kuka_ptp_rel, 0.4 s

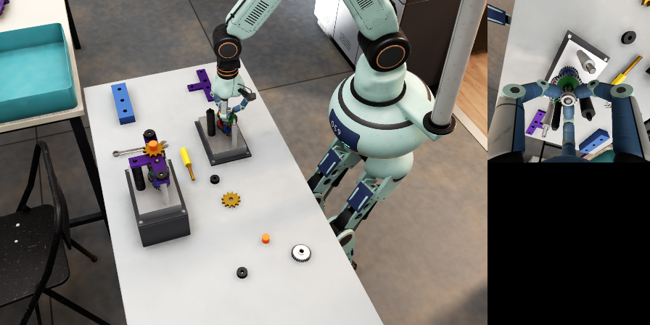R joints 20 20 116 5 36 -12, 392 -144 125, 0 0 -100, 98 -20 0, 22, tips 0 -20 132, 16 9 131, -16 9 131. Torso joints 275. Base. Camera 899 843 1147, -33 -58 -75, -87 49 1

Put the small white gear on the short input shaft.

PTP_REL {A1 -0.06, A2 1.10, A3 0.24, A4 0.14, A5 -1.35, A6 -0.12}
GRIP(21.1)
SET_thumb({thumb_x 0.0, thumb_y -4.7, thumb_z 2.5})
SET_index({index_x 7.4, index_y 4.2, index_z 3.6})
SET_middle({middle_x -7.7, middle_y 4.0, middle_z 3.4})
